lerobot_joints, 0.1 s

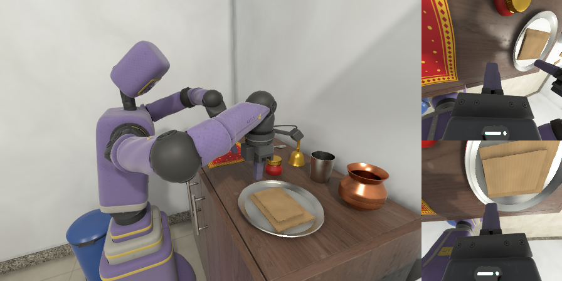R joints 138 67 -112 97 106 -99 29, 379 -289 79, 1 3 -100, 0 -100 -3, 0. L joints 118 5 -87 92 92 -69 93, 384 -135 83, 23 -40 -88, 0 -91 42, 0. Torso joints 177. Camera 151 -659 350, 26 89 -37, 95 -31 -7
{"right_j1.pos": 138.1, "right_j2.pos": 67.0, "right_j3.pos": -112.0, "right_j4.pos": 97.2, "right_j5.pos": 105.7, "right_j6.pos": -98.5, "right_j7.pos": 29.2, "right_grip.pos": 0, "left_j1.pos": 117.8, "left_j2.pos": 5.2, "left_j3.pos": -87.3, "left_j4.pos": 91.9, "left_j5.pos": 92.3, "left_j6.pos": -68.9, "left_j7.pos": 92.8, "left_grip.pos": 0, "t1.pos": 177.5}

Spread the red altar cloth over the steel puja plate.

{"right_j1.pos": 140.5, "right_j2.pos": 63.3, "right_j3.pos": -114.0, "right_j4.pos": 106.3, "right_j5.pos": 109.8, "right_j6.pos": -94.9, "right_j7.pos": 40.7, "right_grip.pos": 0, "left_j1.pos": 120.2, "left_j2.pos": 14.0, "left_j3.pos": -88.3, "left_j4.pos": 100.5, "left_j5.pos": 98.1, "left_j6.pos": -73.3, "left_j7.pos": 90.5, "left_grip.pos": 0, "t1.pos": 177.9}
